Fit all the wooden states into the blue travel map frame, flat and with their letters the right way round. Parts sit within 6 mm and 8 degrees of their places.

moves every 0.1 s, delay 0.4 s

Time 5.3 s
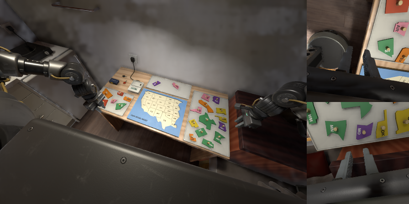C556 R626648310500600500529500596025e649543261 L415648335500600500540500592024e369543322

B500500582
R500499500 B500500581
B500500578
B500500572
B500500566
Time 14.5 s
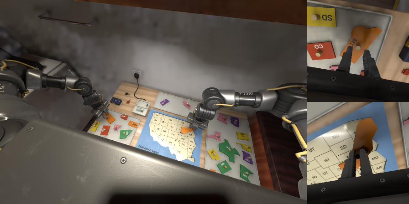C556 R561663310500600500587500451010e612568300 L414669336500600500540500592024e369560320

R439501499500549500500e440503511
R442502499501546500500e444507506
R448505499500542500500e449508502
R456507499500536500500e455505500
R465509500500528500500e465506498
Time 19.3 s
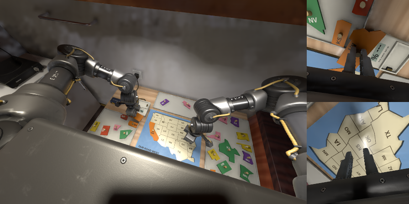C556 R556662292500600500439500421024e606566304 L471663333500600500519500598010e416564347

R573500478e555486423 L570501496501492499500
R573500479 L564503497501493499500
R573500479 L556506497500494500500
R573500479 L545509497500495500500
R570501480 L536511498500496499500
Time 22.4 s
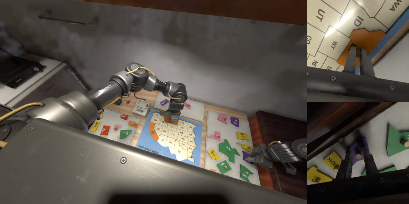C556 R645676268500600500439500421024e657561228 L532675330500600500496500600010e479578337

hold
hold
R500500500500500500476 L500500500500500500514
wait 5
R499496500 L500497500
R499489499 L500491500
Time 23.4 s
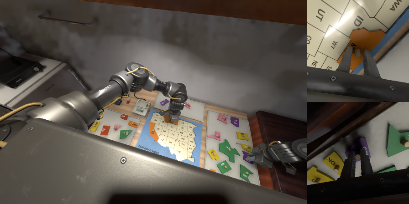C556 R645677268500600500439500421012e657561227 L532675330500600500496500600024e479578336

R499481500 L498483500
R496474501 L495476499
R490472503500499500500 L489474497
R480475506500498500500 L481477494
R470482509500497500500 L470484490e478482514
R458489512500496500500 L458491487e471484515
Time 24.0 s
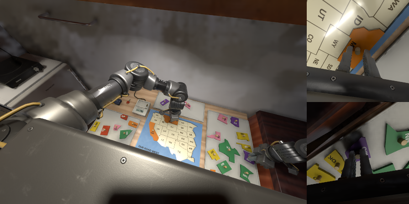C556 R645673267500600500439500421010e657560225 L532672330500600501496499600024e479576337

R448495515500495500500 L447495485e463489515
R439498518500495501500 L439498481e453499514
R435499519499495500500 L434499480e449503511
R433499520500494500500 L431501479e447505508
R433500520500494500500 L432501479e448504505
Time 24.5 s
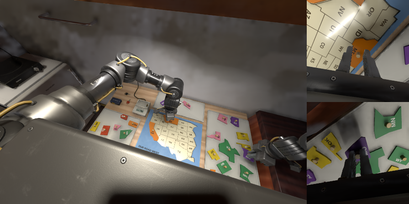C556 R634663271500600500441501419010e658557227 L522663327500600501496499600024e470568343

R433500519500494501500 L432500478e448504502
R433501519500494501500 L433500478e446505499
R436501518500495500500 L435502480e445506496
R440503517500495500500 L439504481
R447505516500496500500e451511552 L446507483
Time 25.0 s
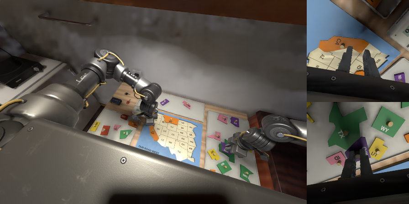C556 R605662279501600500449501414010e651563254 L491663317500600501496499600024e446569348

R455509513500496500500 L455510485
R465511510500497500500 L465512489
R475511507 L474513492e466514484
R485509505500499501500 L484511495e476512487
R492506502500499501500 L492507497e486508492
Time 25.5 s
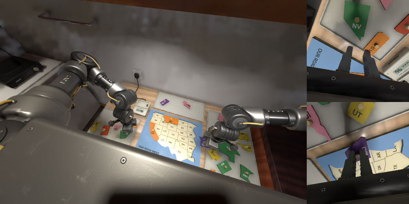C556 R575663288500600500457500410010e631569285 L462664308500600501496499600024e420572346

L497503499e494504496
R499501500
hold
hold
R500505500500499499500 L500504500
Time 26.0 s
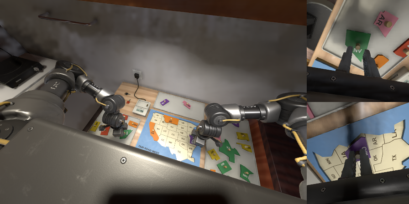C556 R563668291500600500459500409010e620574293 L450669304500600500496500600024e405578340

R500510500 L501508500
R500513500 L501511500
R500511500 L500511501
R500509499 L500510500
R500508500 L500509500
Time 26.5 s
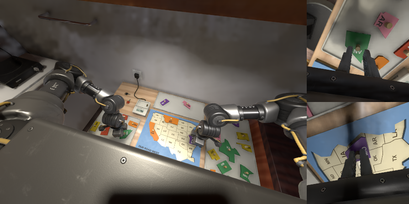C556 R563669291500600500460500408010e619575293 L450670304500600500496500600024e404578339

R501506500 L500508500
R501506500 L500506500
L500504500
L500501500
hold
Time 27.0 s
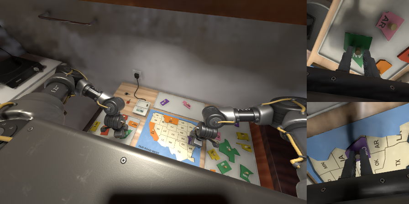C556 R563674291500600500460500408010e618578292 L450675305500600500496500600024e403582338

hold
R500500499500500500514 L500500500500500500476
hold
hold
hold
hold
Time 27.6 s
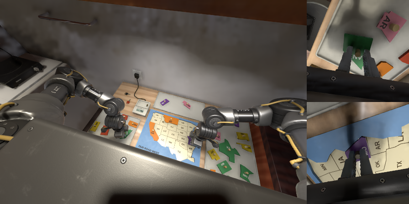C556 R563675291500600500460500408010e618580292 L450676305500600500496500600024e402583337

hold
R500496500 L500495500
R500489500 L500487500
R501480500 L502479500500501500500
R502475499 L504474500500503500500
R505475498 L509473501500508501500
R508479495 L515477502500514501500
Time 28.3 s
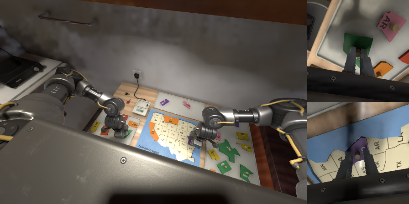C556 R563675291500600500460500408024e618579292 L450676304500600500496500600010e402583337

R513485492e512485495 L524484503499522501500
R517491489e516489490 L532490504499530500500e543486516
R520496487e520493484 L538495506500537500500e552484517
R523499486 L543498507500542500500e554488512
R525500485 L548500507500546500500e551494507
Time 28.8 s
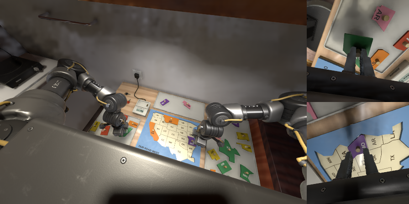C556 R565665290500600500460500408024e621572293 L453665305500600501506499600010e410575342

R525500484 L549500506500546500500e548498503
R525500483 L549500507500547499500e545496501
R525500484 L548500507500547499500
R525500484 L547500507500547499500
R524502485 L546501506500544500500
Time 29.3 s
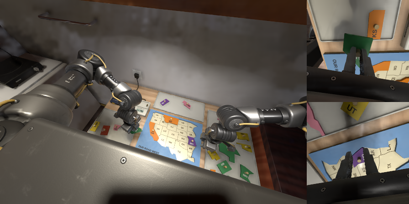C556 R574662284500600500461500408024e630569285 L471663308499600500562501578010e432570348

R522505486 L542504506500541500500
R519508488 L537506505500536500500
R516510490 L530509504500530499500
R512512492 L523511504500524499500
R508512494 L516511503500517499500
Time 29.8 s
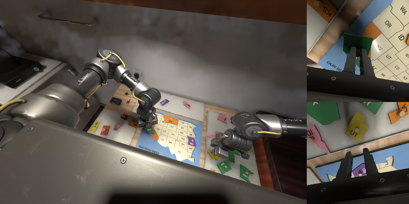C556 R586663277500600500461500408024e641568271 L494663311500600500599500514010e453568348

R505510497 L510509502500510500500e511502496
R503507499 L505506501500505500500
hold
hold
hold
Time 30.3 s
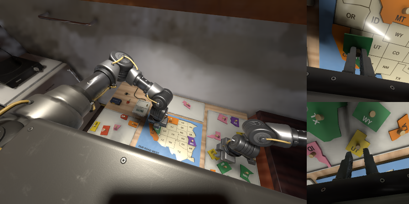C556 R593667272500600500461500408024e647570261 L507667313500600500595500467010e464570345

hold
hold
R499504500 L500505500
R499507500 L500510500
R499510500 L500512499
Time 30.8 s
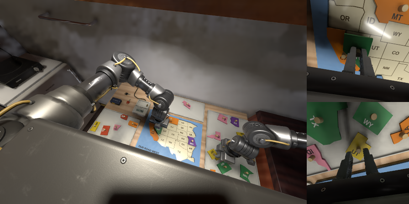C556 R594669272500600500461500408024e647571259 L509669313500600500593500463010e466570344

R500510500 L500511500
R500511500 L500509500
R500510499 L500508500
R499508500 L499507499
R500506500 L499506499
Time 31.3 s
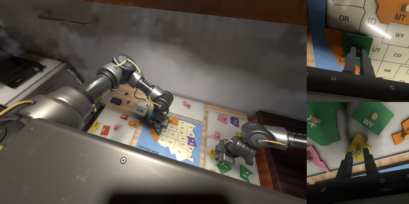C556 R594672272500600500460500408024e647573259 L509672313500600500593500463010e465573344

hold
L499501500
hold
hold
R500500500500500500476 L499501500501501500514
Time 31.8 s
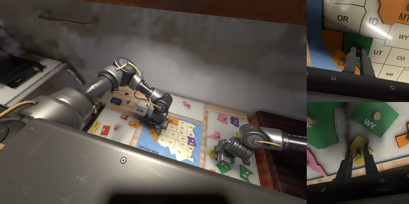C556 R594676272500600500460500408024e646575259 L509676313500600500593500463010e465576343

hold
hold
hold
hold
hold
R499495500 L500495500
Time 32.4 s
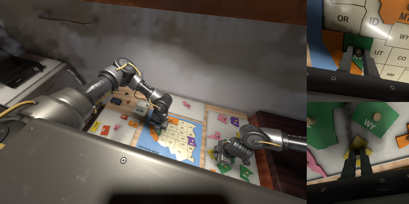C556 R594676272500600500460500408011e646576259 L508676313500600500593500463024e465576343

R499488500 L500488500
R498479501500499500500e503486505 L498480500
R497473502500496500500e502481509 L495475500
R491473505500491500500e497482517 L488474500
R483477508500484500500 L479478499
R474484512499476500500 L468485499
R466490517500468500500 L456492499
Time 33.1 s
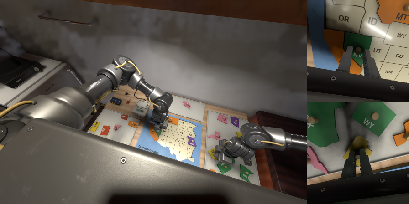C556 R594673272500600500461500408011e647573259 L508672313500600501593500462024e465573344

R458495521500461500500 L446496499
R452498525500455500500 L439499498e447497507
R449499526500452500500 L435500498
R448500526500451499500e445502551 L433500498
R447500526500450500500e443499545 L432500498
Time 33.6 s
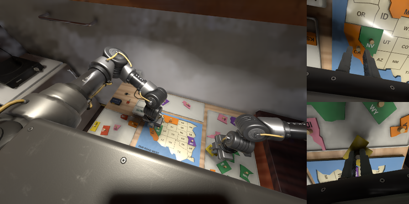C556 R585663276500600500490500400011e640569272 L497663313500600501593500462024e456567348

R447500526500450500500e440489543 L432500497
R447499527500450500500e441488537 L432500498
R448499527501451500500e444489530 L434500497e411500469
R449500525500451501500e448494523 L435501498e408501456
R451501525500453501500 L437501498
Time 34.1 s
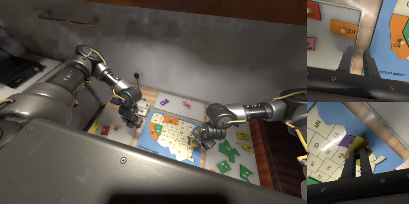C556 R561663288500600500563500422011e617570296 L467663312500600501593500462024e426566348

R455504522500457500500 L441504498
R461506520501462500500 L449507498
R468509516500468500500 L458511499
R476511513500475501500e477509502 L468513500
R483511509500482501500e484510500 L477512500
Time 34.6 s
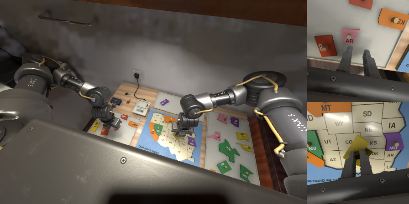C556 R537663301500600500600500493011e590566310 L435663311500600500593500463024e385566332

R490509506501489501500e490507500 L486509499
R495505503501494500500e493504500 L493506500
L497503499
R499500500
hold
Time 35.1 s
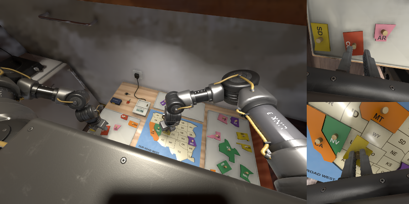C556 R522667308500600500591500541011e575568313 L416668310500600500593500463024e365563313

hold
hold
R500505499 L501504501
R500510499 L502508501
R500513499 L502511501
R500511500 L501511500
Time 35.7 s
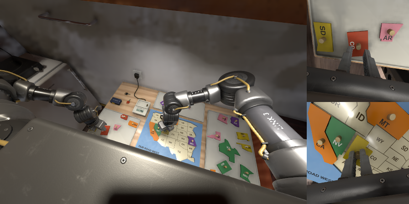C556 R520668309500600501589500545011e573569313 L414669310500600500593500463024e363563311

R500509500 L500510500
R500508499 L500509500
R499507500 L500508500
R499505500 L500506499
R499503501 L500503500
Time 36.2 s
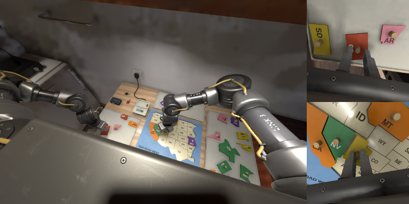C556 R520673308500600501589500545011e573572312 L414673310500600500593500463024e364565312

L500501500
hold
hold
R500500500500499500514 L500500500500500500476
hold
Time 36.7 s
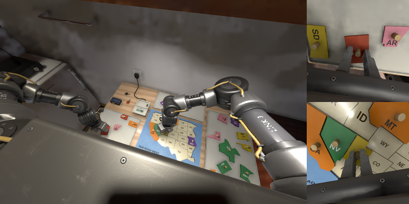C556 R520675309500600501589500545011e572575312 L414676311500600500593500463024e365567313

hold
hold
hold
hold
R500496500 L500495500
R500489500 L500488500
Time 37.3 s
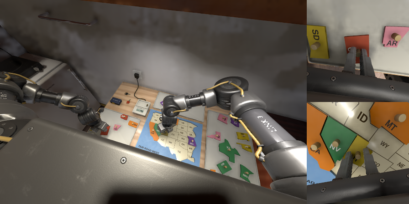C556 R520675309500600501589500546025e572575312 L414676311500600500593500463010e365567313

R502480500 L502479500500499500500
R506475500 L506473499500498500500
R513475501 L514473498500496500500e506489511
R523479503 L524477498499493500500
R537485505 L537484498499489500500
R548491507499499500500 L549490498499485501500
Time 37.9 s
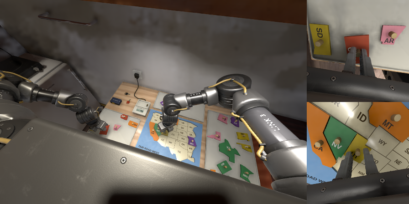C556 R520670309500600501589500546025e573572312 L415671311500600500593500463010e364565312

R559496508 L561496497500481501500
R568499509500498500500 L569498496500478500500e593513560
R574500510e564487476 L575499495500476500500
R574500510500498500500e560485473 L576499495500476500500
R574499510 L577500495500476500500
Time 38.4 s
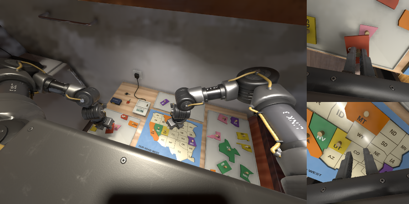C556 R535662311500600500588500547025e586564312 L430663310500600500598500479010e375564324

R574500509500498500500 L576500495500476500500
R574500510 L575500495500476500500
R573500510500499500500 L575500494500476500500
R574499510500499500500 L576500494500476499500
R574499510500498500500e532498467 L576499495500476499500e574490488
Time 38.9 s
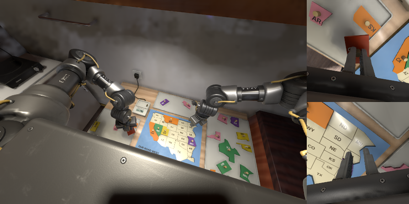C556 R566663315500600500587500549025e614558300 L461663308500600500599500513010e421569347

R574500510500498500500e527500470 L574500496500477499500e569486485
R574500510500498500500 L572501496500477500500
R573501510 L565503496500479500500
R569501510500498499500 L556506496500482499500
R563504509 L545509498501486499500
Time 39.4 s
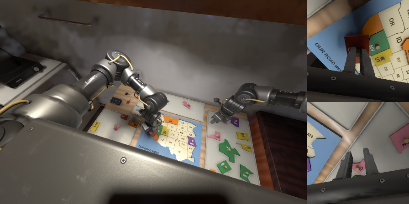C556 R605662321500600500586500551025e634555284 L501663305500600500585500553010e460569346

R556506508 L536511498500489499500
R546510507501499500500 L527510499500492500500
R536512505e496517503 L517508499500495500500
R525513503e495517504 L508506499501497499500
R515510503e495514504
